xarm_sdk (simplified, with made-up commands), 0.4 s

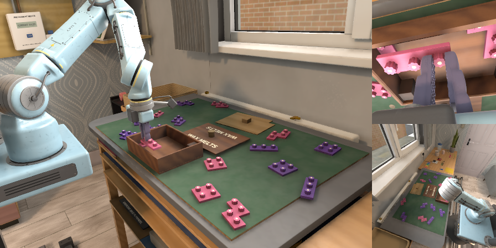R 344 -165 84, 1 1 -100, -1 100 1, 12. Base. Camera 17 -918 431, 49 79 -37, 83 -55 -8
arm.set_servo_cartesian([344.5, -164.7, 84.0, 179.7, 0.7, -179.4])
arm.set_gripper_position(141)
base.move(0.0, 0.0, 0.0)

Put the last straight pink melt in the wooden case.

arm.set_servo_cartesian([344.6, -164.7, 58.9, 180.0, 0.3, -178.9])
arm.set_gripper_position(109)
base.move(0.0, -0.2, 0.0)
